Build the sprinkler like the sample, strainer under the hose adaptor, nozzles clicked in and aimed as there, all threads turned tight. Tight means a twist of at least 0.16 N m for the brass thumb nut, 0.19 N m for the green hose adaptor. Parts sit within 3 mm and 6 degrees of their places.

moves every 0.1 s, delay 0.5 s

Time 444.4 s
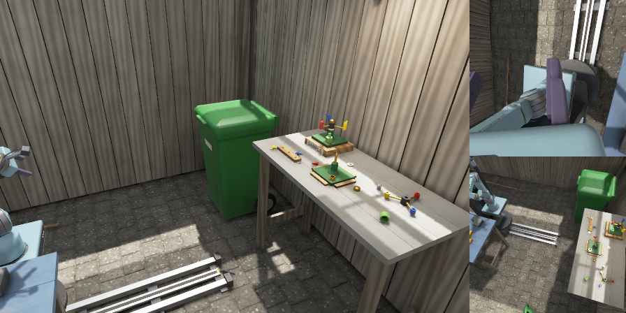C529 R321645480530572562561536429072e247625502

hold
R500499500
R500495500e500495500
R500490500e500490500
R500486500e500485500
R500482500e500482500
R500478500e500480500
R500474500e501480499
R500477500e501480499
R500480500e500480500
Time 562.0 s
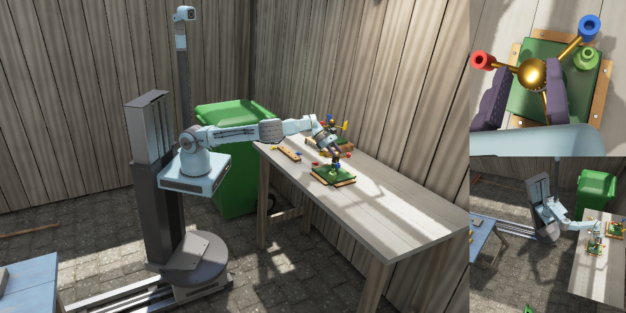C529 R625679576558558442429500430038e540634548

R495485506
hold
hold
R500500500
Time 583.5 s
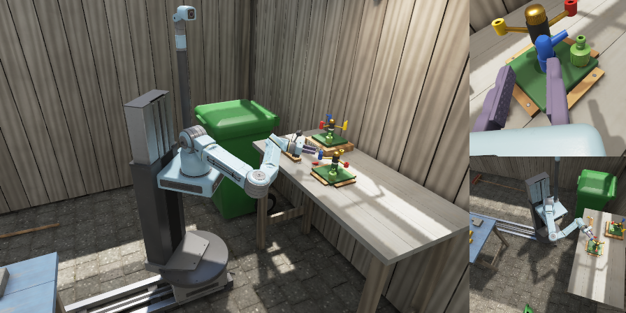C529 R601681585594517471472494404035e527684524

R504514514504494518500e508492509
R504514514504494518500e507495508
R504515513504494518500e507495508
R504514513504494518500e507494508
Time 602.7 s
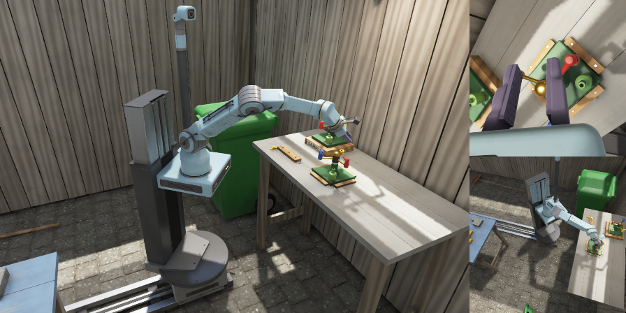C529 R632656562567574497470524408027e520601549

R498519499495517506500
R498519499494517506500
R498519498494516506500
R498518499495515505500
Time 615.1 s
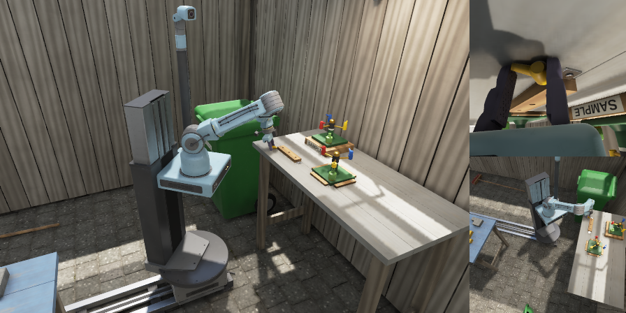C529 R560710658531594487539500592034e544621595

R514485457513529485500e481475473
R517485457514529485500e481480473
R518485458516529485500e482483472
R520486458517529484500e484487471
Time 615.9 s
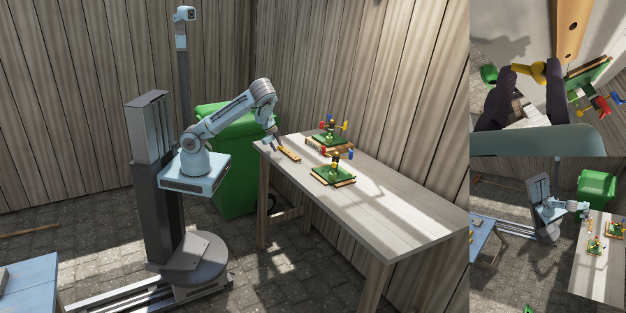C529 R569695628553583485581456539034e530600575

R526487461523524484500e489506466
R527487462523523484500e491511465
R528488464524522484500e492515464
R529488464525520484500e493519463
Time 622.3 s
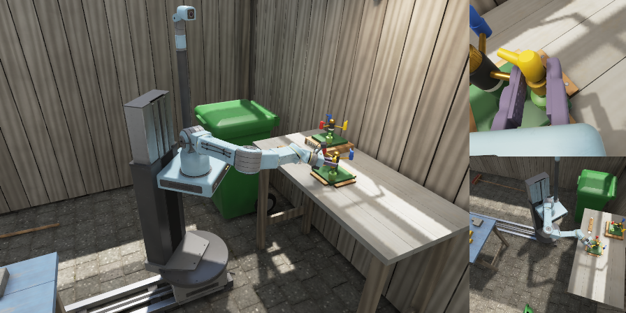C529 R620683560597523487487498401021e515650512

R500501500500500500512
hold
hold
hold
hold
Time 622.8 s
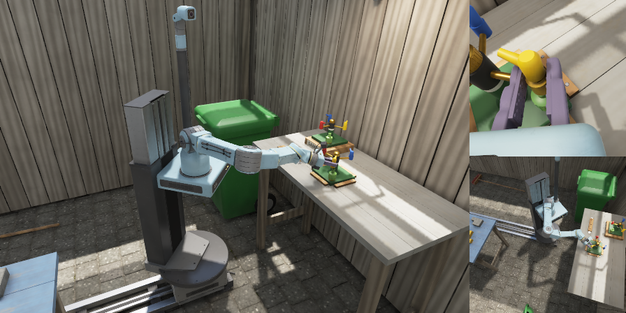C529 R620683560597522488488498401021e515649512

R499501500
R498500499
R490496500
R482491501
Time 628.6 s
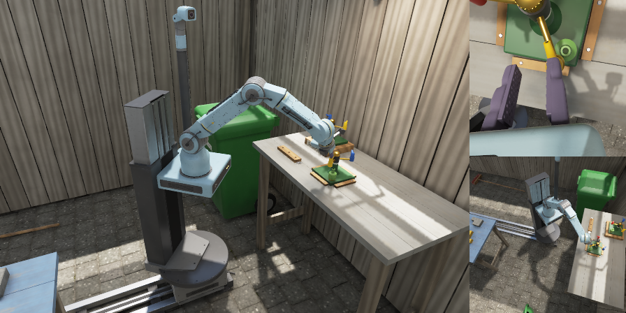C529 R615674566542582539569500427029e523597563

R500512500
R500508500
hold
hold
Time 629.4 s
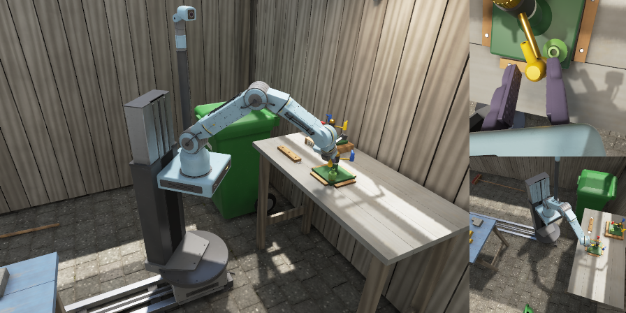C529 R617681564542582539569500427029e526601561

R500500500
hold
hold
hold
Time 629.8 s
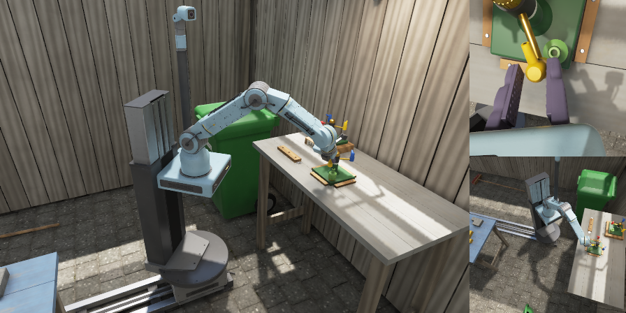C529 R617680564542582539569500427018e526601561

R500498500
R500496500
R500496500
hold
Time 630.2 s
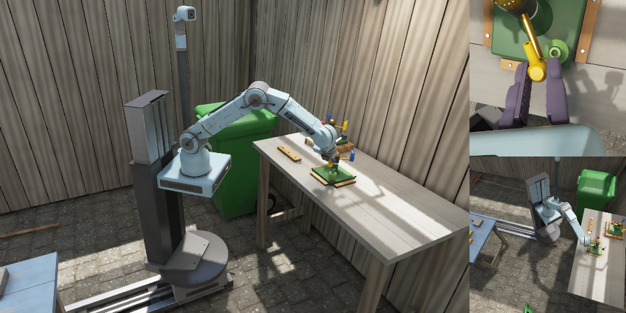C529 R617680564542582539569500427016e526601561

hold
R506501496
R513503492500499499500
R518504492
R518503494
R519501496
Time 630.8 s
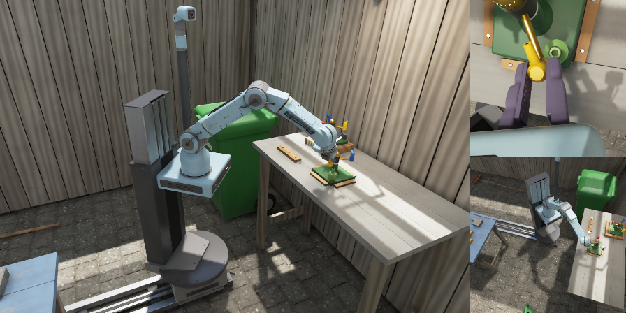C529 R617680564542582539569500427016e526600561

R519501498499499500500
R519501501
R519501503500499499500
R519501505
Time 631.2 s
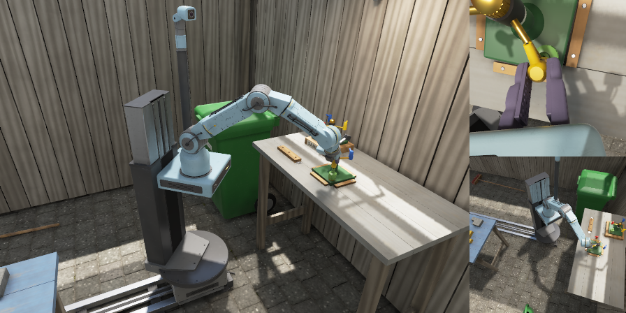C529 R623681561542582540570499428016e530607560

R519501507
R518501509500499500500
R516501510
R515501512
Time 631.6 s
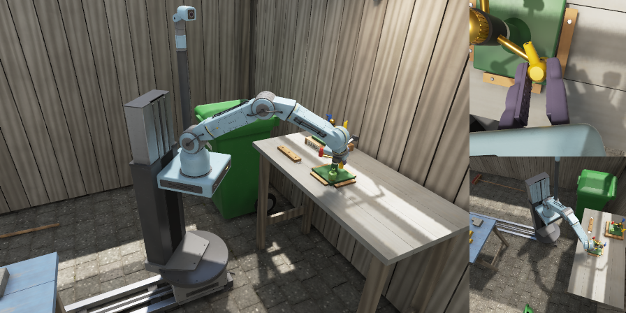C529 R631680561541582540570499429016e536614561

R514501513
R508501509
R503501503
R500501500500500500500
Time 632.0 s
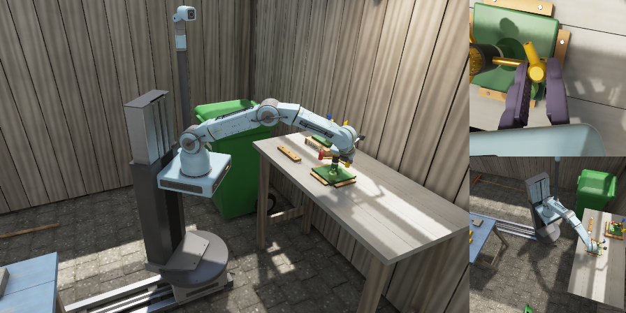C529 R638681564541582541572499430016e541623564

hold
R500501500500500500510
hold
hold
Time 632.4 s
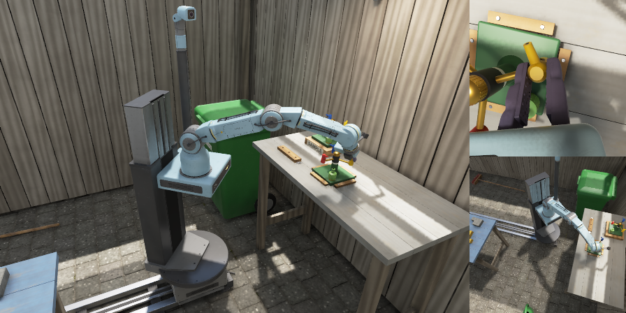C529 R643681568541582541572499430016e544627566

hold
hold
R500499499
R500497498
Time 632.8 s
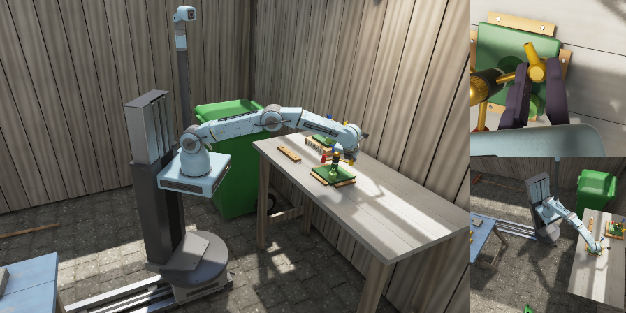C529 R643681568541582541572499430019e544628566

R499492496
R497487495
R495482494
R494481494
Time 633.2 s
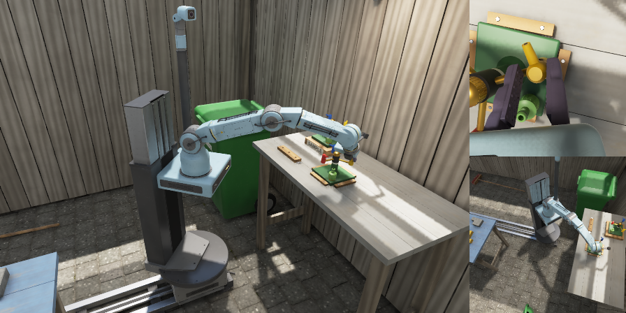C529 R643681568541582541572499430026e544628566

R496488496
hold
hold
R489489502500500500513
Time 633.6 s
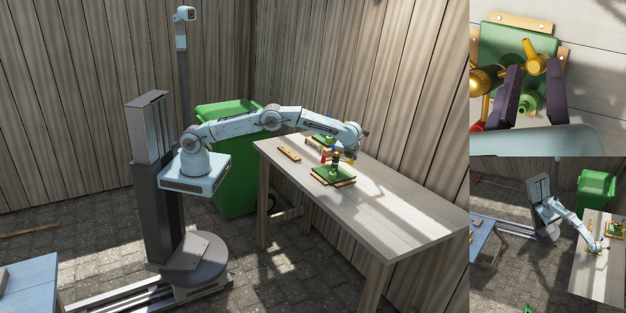C529 R641674566541582541572499430026e543625565

R477477504500500500519
R472470504
R473473503
R474474504
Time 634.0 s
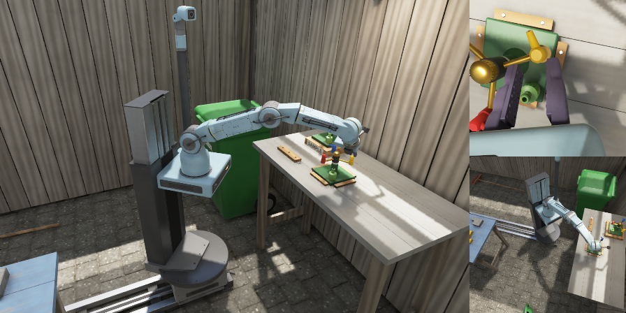C529 R641672565541582541572499430026e542623565

R475474504
R485485503
R495496501
hold
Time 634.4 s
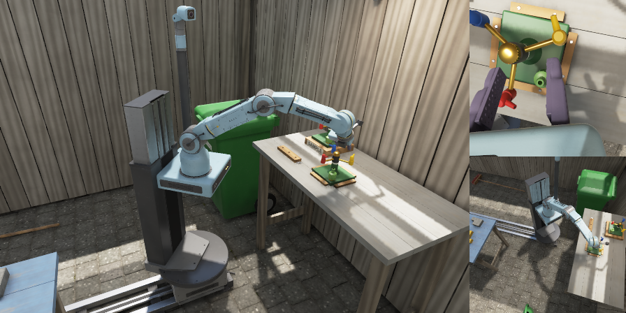C529 R630662567541582541572499430045e532606566

hold
hold
hold
hold
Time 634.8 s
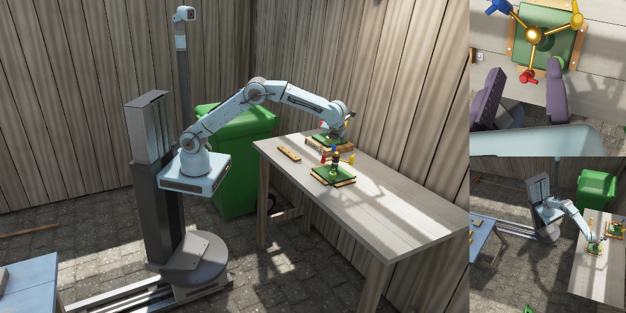C529 R623655568541582541572499430045e525598567

hold
hold
hold
hold
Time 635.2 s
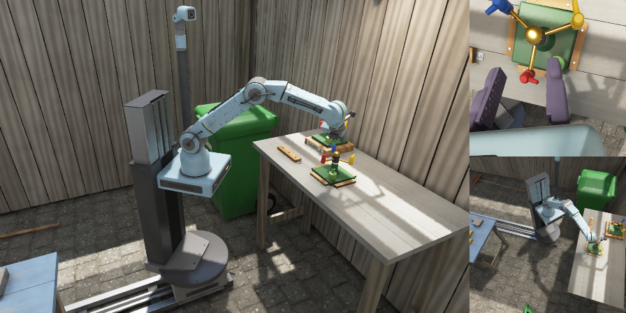C529 R623655568541582541572499430045e525598567

hold
hold
hold
hold
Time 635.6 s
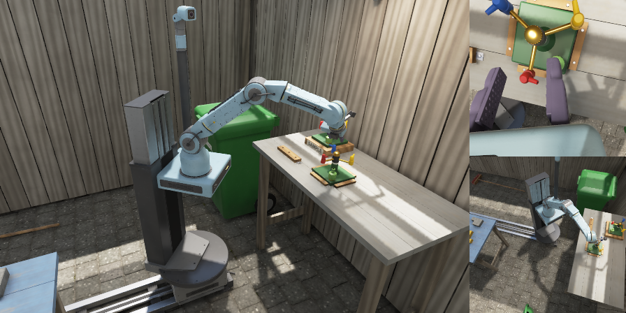C529 R623655568541582541572499430045e525598567

done
